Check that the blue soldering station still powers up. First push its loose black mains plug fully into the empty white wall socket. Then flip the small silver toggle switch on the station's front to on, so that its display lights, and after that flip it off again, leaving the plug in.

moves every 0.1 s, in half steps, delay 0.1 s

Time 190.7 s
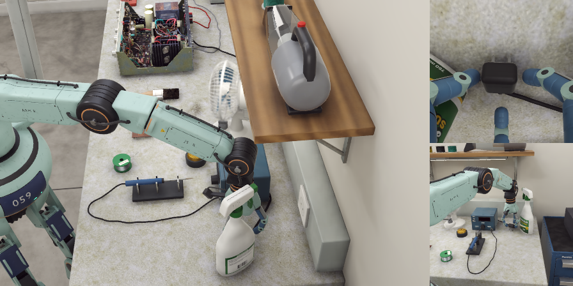C543 R515779463503600495567502574055t500465647i530518647m470518647e432690486

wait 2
Rt500505500i495497500m505497500
hold
Rt500505500i495497500m505497500
Rt500505500i495497500m505497500
Rt500505500i495497500m505497500
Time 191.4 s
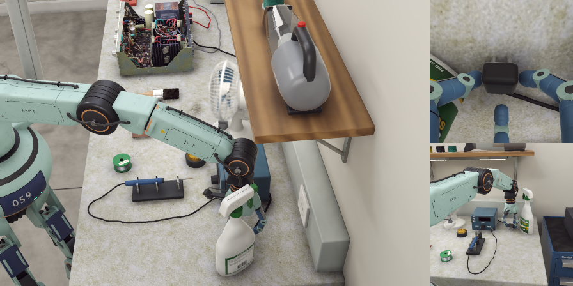C543 R515779463503600495567502574045t500469647i526515647m474515647e432691486

Rt500501500i495497500m505497500
Rt500499500i499499500m505497500
Ri500499499m505497500
Rm505497500
Rm505497499
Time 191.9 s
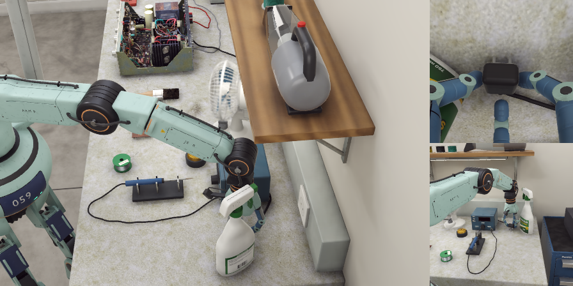C543 R515779463503600495567502574037t500470647i524514648m481511647e432691486

Rm505497499
Rm505497500
hold
Rm504497500
Rt500505498i495497498m504498497
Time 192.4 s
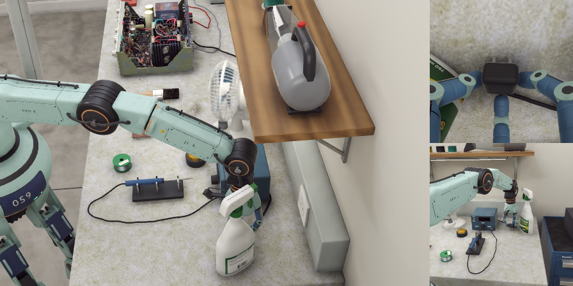C543 R515779463503600495567502574033t500470647i524514647m487508647e432691486

Rt500511496i488493495m510494493
Rt500515495i482489492m515491490
Rt500515495i481489491m516491490
Rt500511496i485491493m512493493
hold
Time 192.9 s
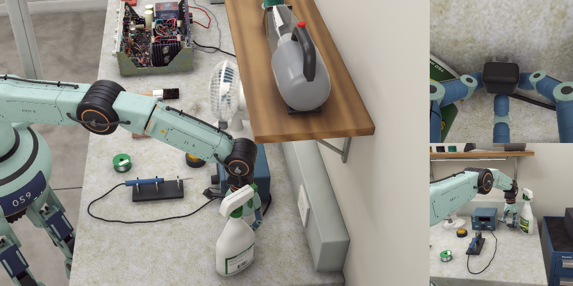C543 R515779463503600495567502574028t500472646i522513646m489506645e432691486

hold
R499492503500506496500
R496484506505516490500
R492474514511528483500
R489468521517538477500i487490493
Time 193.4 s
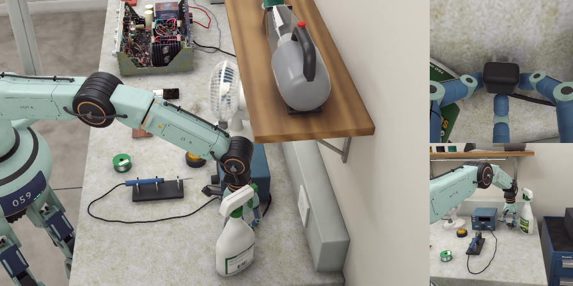C543 R515777464508600497573496568028t500472646i522514646m489506645e431685485

R491466527524544474500t500512496i486489493m513494493
R493468528531544474500t500514495i484488492m515493491
R499472526534542477500t500516494i482487491m517492490
R504472522535542478500t500517494i482487490m518492489
R509476518538542482500
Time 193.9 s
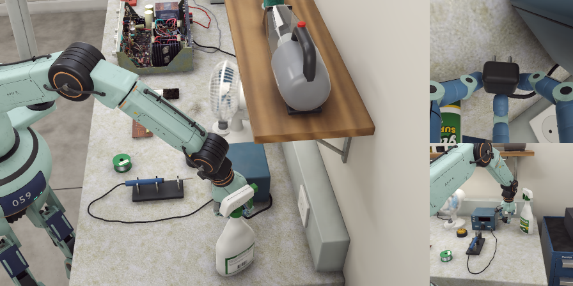C543 R514768471533594512589465528028t500472646i521513646m489505645e423663483

R513478517539542485500
R516482513541542489500
R518482513541544491500
R521484509540544493500
R524488506541544495500
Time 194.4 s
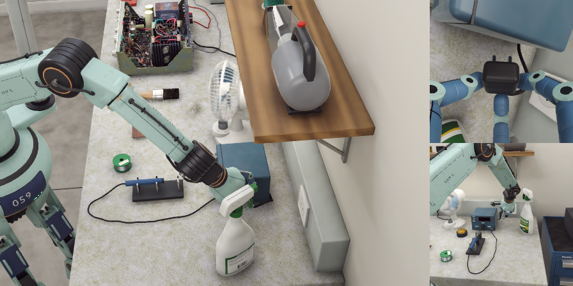C543 R518763475552582526585454475027t500472646i522513646m490506645e420659480

R525494504540544498500
R524496502540544498500i482486490
R525496499539544500500
R525500497537544503500
R526506496537546503500
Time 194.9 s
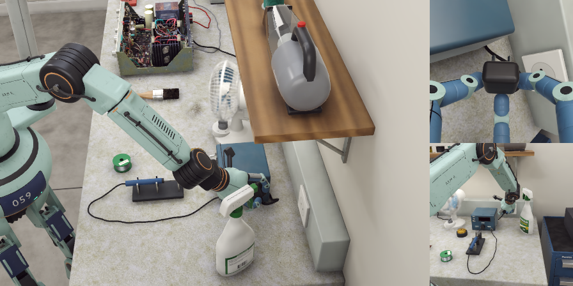C543 R525761475564571529563472428027t500472646i522513646m490506645e420661479

R526508495537546503500
R523512493536546504500
R522516492536548504500
R524518491535548502500
R522522492535546502500i481486489m516491490
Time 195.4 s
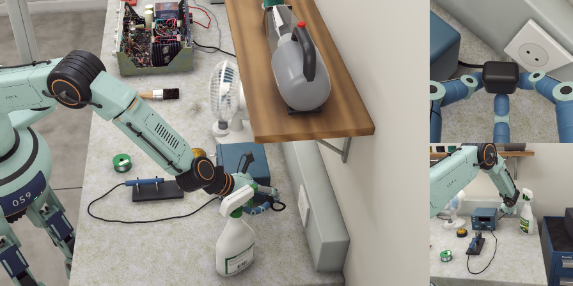C543 R532764473573564521525504403027t500473646i522513646m490506645e423666479

R520526490536544499500
R520526490535542497500
R519522493535538496500
R518514496530528495500
R511506496518516496500
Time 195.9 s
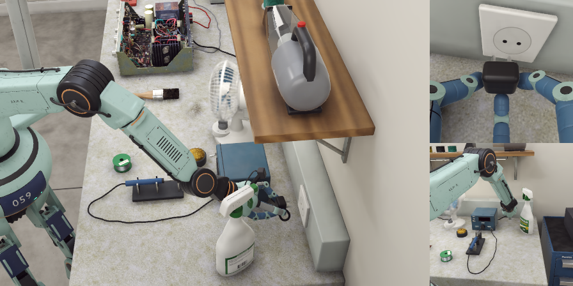C543 R537771471580558512488536408027t500472646i522513646m490506645e426673480

hold
R502500499500502500500
hold
hold
R510500498499502496500
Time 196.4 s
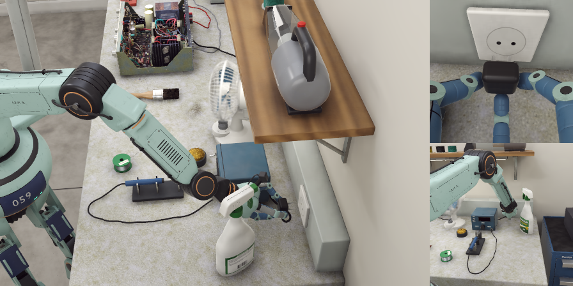C543 R538771471581557511484541410027t500472646i522513646m490506645e427675481

R520500497498502494500
R525500497498502494500
R523500498
R521500499499502498500
R518498497t500517493i482485489m516493491
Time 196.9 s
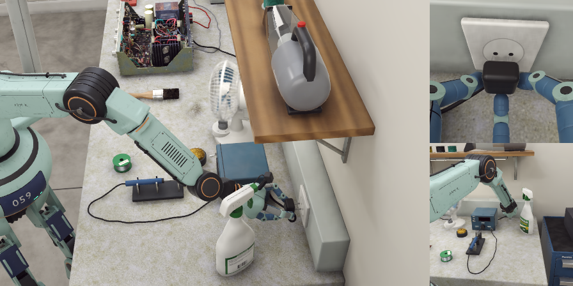C543 R543772471583554510484540410028t500472646i522513646m490506645e428679481

R512500498
hold
hold
R511500500t500520491i478482486m520490487
R520500501t500530484i467476474m531484475
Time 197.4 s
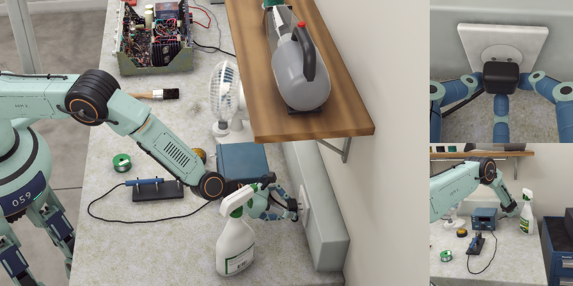C543 R545772470583554509484540410027t500473646i522513646m490506645e429680481

R524498502t500532482i464475470m533482471
R529498502t500532482
R530498501m533482471
R537496501i464478472m534480468
R544498503
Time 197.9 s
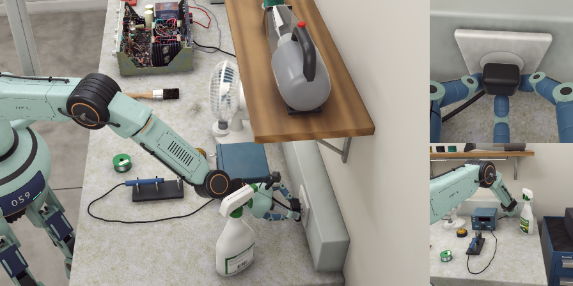C543 R547772471583555509484540410026t500474645i520514645m489506645e430684482

R548498503
hold
Rt500531484i466477474m535480471
R537500501
hold
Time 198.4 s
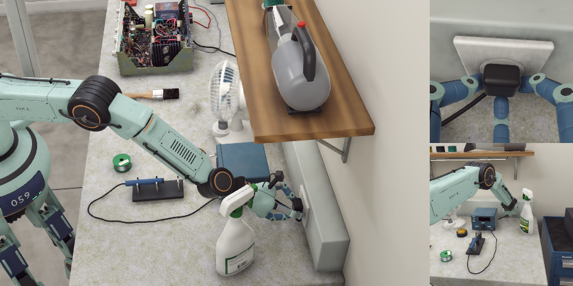C543 R549771471583556510484539409027t500474645i519515644m488507643e430686482

hold
R520502501503502497500t500524489i473481482m528484480
R506500500t500508497i490493496m511494495
R504500499503504497500t500499500i501500500m499500500
R504500500t500497500i502501500m497502500
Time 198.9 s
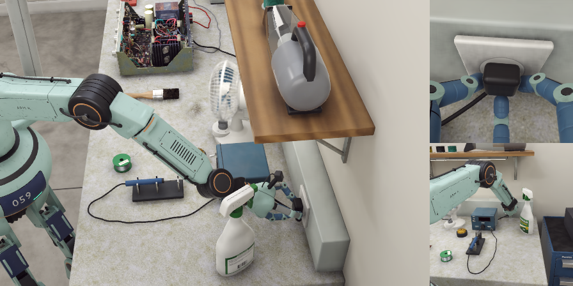C543 R549771471583555510485539409028t500473645i520515645m488506644e430684482

Rt500496500i503503500m495503500
R503500501t500490501i509504501m482511502
R491500499t500488501i511503501m479513502
R480496499i508501501m484510502
R469494497t500497501m494503501
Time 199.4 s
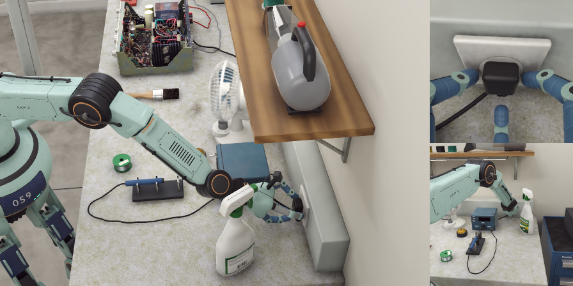C543 R548771471583554509484540410056t500461646i529519646m471517646e430683482

R464492496t500504501m500500501
R461484500496500506500t500505500
R459472505492502512500
R449454517479500518500
R441442526469498525500
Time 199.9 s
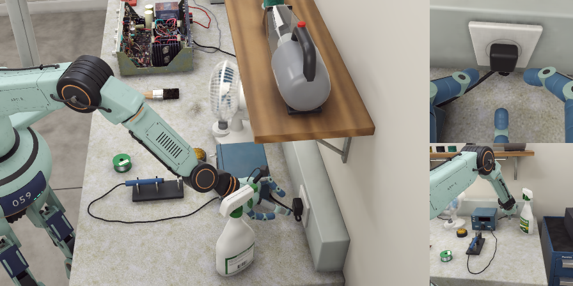C543 R537766471580559506481535408057t500464647i531518646m468518647e426671482

R452448525472498523500
R468468516478498517500
R476480511482498513500
R474482516486496514500
R473478514485498512500
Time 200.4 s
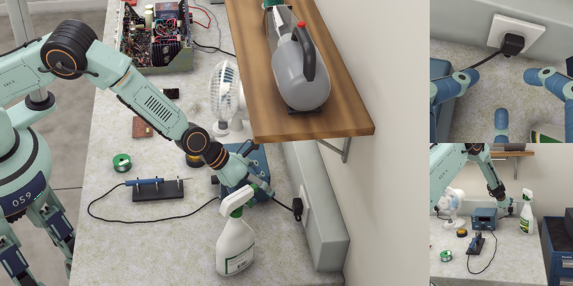C543 R526756476569572493480511403057t500464646i531518646m468518647e419653490

R476478511483498511500
R464472518475498518500
R438460534460496530500
R421460547449488536500
R421474551442476534500
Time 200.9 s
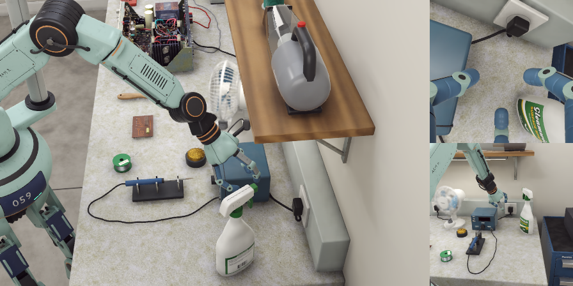C543 R514747481554580476485481403057t500464646i531518646m468518647e414643497

R429490550440464529500
R436502552443456524500
R436510558447446518500
R438514562454440513500
R438520568463436510500
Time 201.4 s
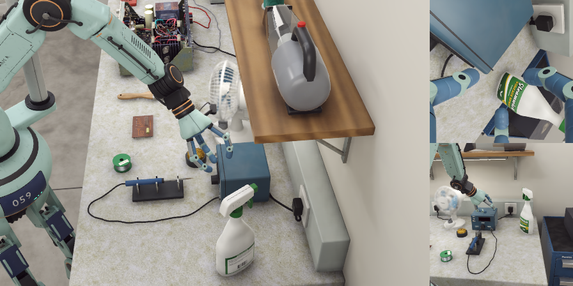C543 R495746496553573456530436430057t500464646i531518646m468518647e407635510

R436522575471430509500
R441524576479430508500
R449522570488436509500
R463520555493448509500
R480516533494462507500
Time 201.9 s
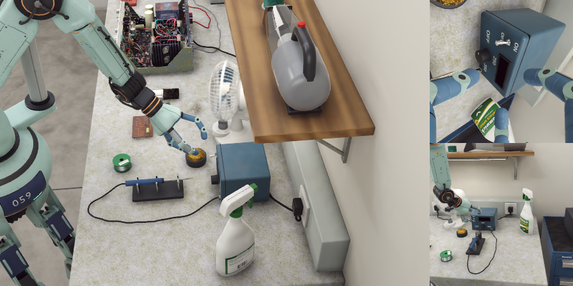C543 R480751516569570479565428475057t500464646i531518646m468518647e401630514

R494510517495476504500
hold
R500500500500496500500
hold
hold
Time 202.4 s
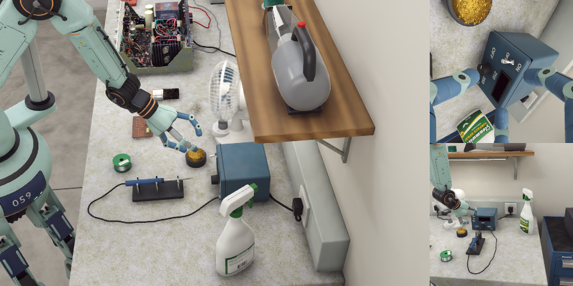C543 R479753519570571488570429488057t500464646i531518646m468518647e401630513

hold
Rt500503501i499500501m501499501
Rt500520503i493497503m505497504
Rt500541499i488496508m509494507
Rt500556488i486496508m514491507
Rt500550481i490498506m513492504
Rt500531484i489496501
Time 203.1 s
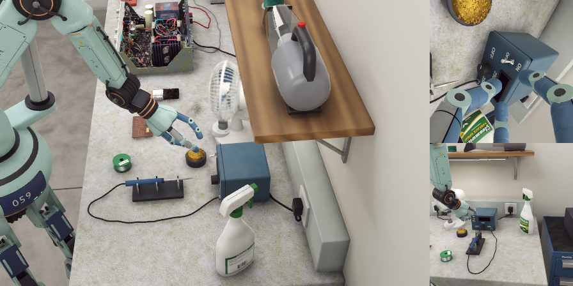C543 R479753519570571488570429488024t500502647i524516654m474514654e401630513

Ri493497500
Rt500503498i494497498m503498499
Rt500493505i495496492m505497493
Rt500480512i497495476m505498476
Rt500475513i503497460m499501460
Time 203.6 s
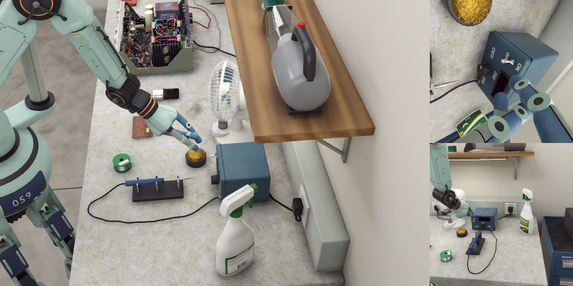C543 R479753519570571488570429488025t500530633i511511654m486507653e401630513

Rt500476510i508501465m494504465
hold
Rt500487505i502503487m498503488
Rt500496501i502502494m498502494
hold
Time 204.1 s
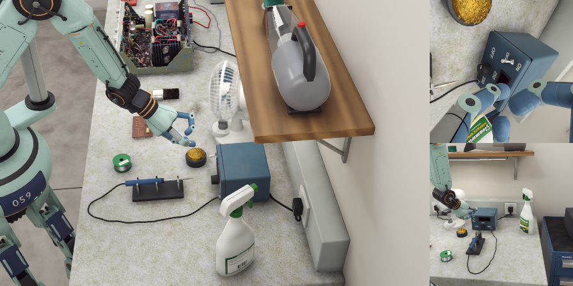C543 R479753519570571488570429488008t500502646i515509612m485509612e401630513

R502506499
R504516500
R508534499
R513554500
R517564500
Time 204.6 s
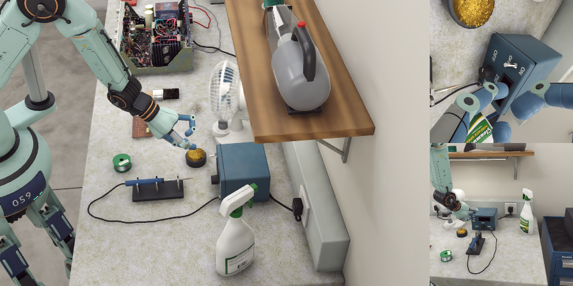C543 R480757519570571488570429488010t500500646i516510608m484510608e404632514

R524562502
R529546502
R530524501
R531508503
R531500503
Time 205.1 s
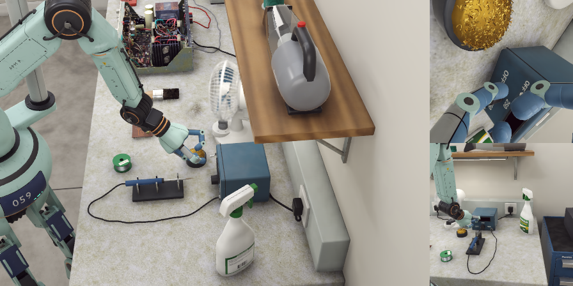C543 R487770520570571488570429488010t500500646i516510608m484510608e415644515

R524494502
R513490501
R504484500
R500480500
R500480500
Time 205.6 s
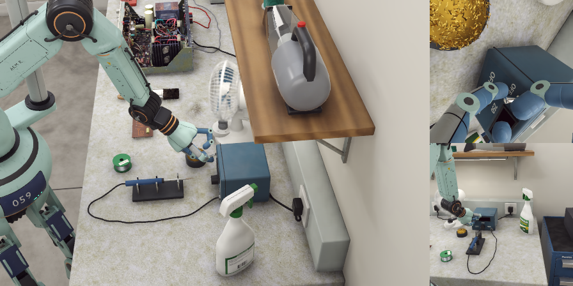C543 R492769520570571488570429488010t500500647i516510608m484510608e415644515

R500478500
R500482500t500506497
R500490500t500507496
Rt500506497
hold
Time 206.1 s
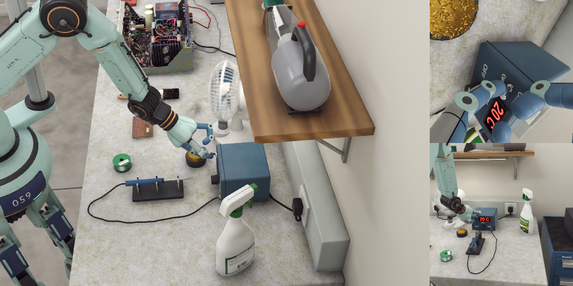C543 R492765520570571488570429488012t500497648i516510608m484510608e413642515

Rt500507497
R496502500t500507496
R487510499
R476510498t500507496
R471498496
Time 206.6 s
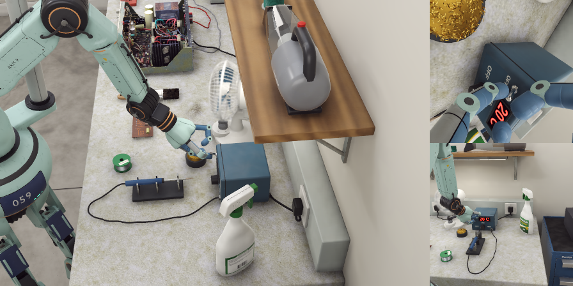C543 R490766520570571488570429488011t500502645i516510608m484510608e413642515

R473484497t500499501
R482470498t500496502
R496464500
R511468500t500497501
R525476504
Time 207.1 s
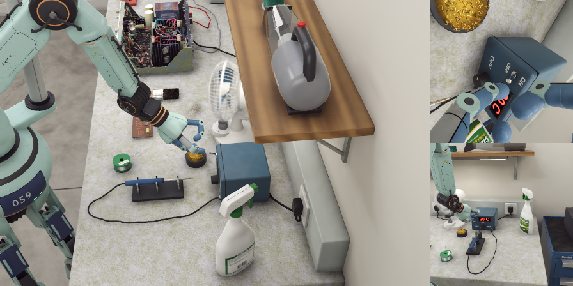C543 R486760519570570488569429488010t500501646i516510608m484510608e409637514

R531488503
R527500503
R516510503
R506516500
R502518499
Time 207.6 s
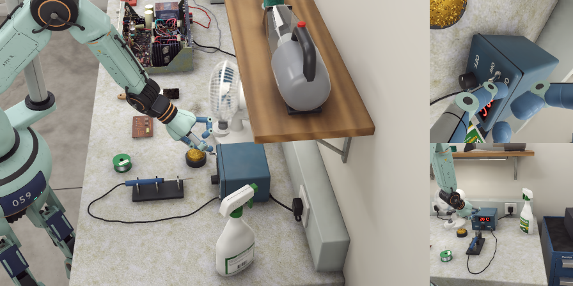C543 R492759520570571488570429488010t500500646i516510608m484510608e409637514

R500518500
R500518500
R500520500t500497502
R502520499
R504516499t500494504
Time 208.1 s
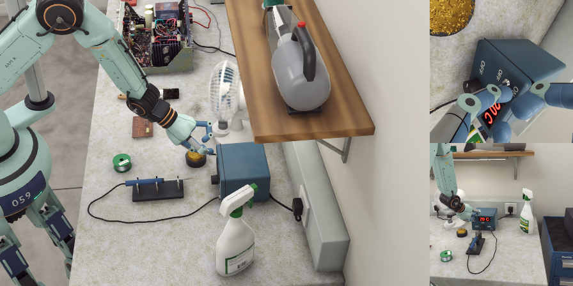C543 R491763520570571488570429488012t500504644i516510608m484510608e412640515

Rt500496502
R500504500t500494504
hold
Rt500493504
R497498499t500492504
R491488499t500491505
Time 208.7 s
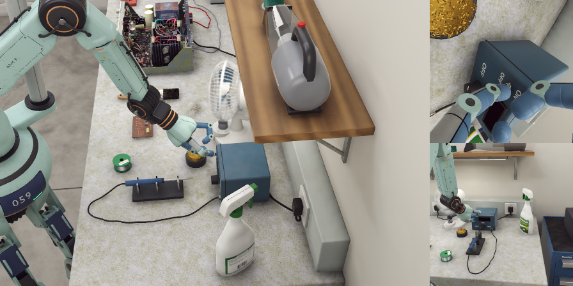C543 R492764520570570488569429488012t500503645i516510608m484510608e413641515

R478472498
R464450496
R451432495t500503498
R442420494t500505497
R442418494
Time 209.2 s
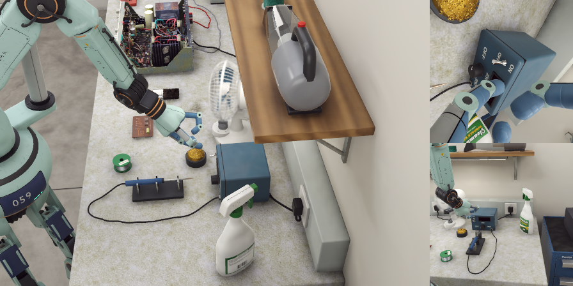C543 R483751519570570488569429488012t500497649i516510608m484510608e403632513

R445424495
R456440497
R471460498
R485478499
hold
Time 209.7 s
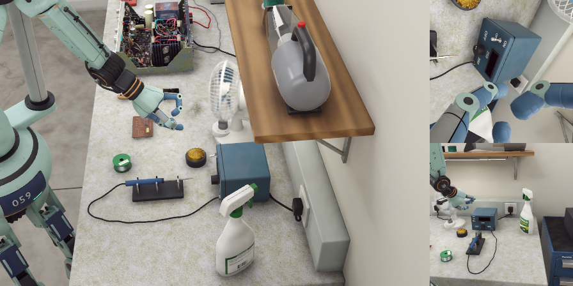C543 R471735518570570488569429488010t500500647i516510608m484510608e383618509

hold
R502500499
hold
Rt500496501i501500504m499500504
Rt500476507i508504521m492504521
Rt500452508i529516537m471516537
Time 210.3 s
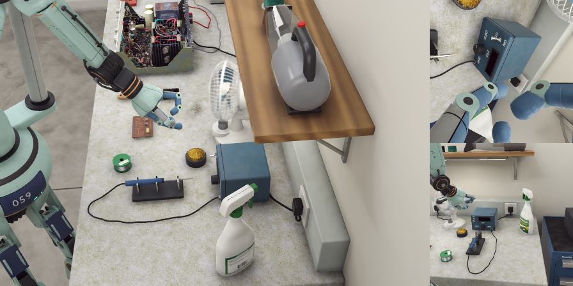C543 R471734518570571488570429488010t500499647i516510609m484510609e382617509

Rt500434502i543525534m457525534
Rt500443494i546526517m454526517
Rt500463491m470517503
Rt500484494i514508498m486508498
Rm495503499
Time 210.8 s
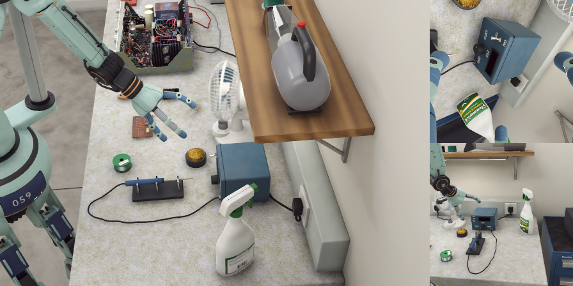C543 R471734518570571488570429488137t500424649i566538648m434538648e382617509

hold
Ri501501500
hold
hold
hold
